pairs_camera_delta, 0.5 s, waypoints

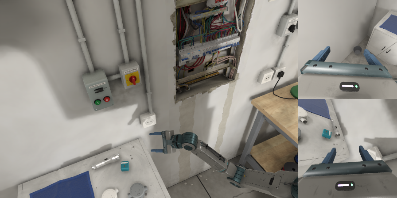R 22 229 1121, -83 13 55, -9 -99 10, 74. L -213 714 119, -69 39 61, 45 -44 78, 110. Camera 1103, -9 -73 -68

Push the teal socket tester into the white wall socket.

R: position x=-99 y=+81 z=+24 rotation rx=-27.7 ry=+23.2 rz=-14.1 | L: position x=+0 y=+0 z=+0 rotation rx=+0.0 ry=+0.0 rz=+0.1
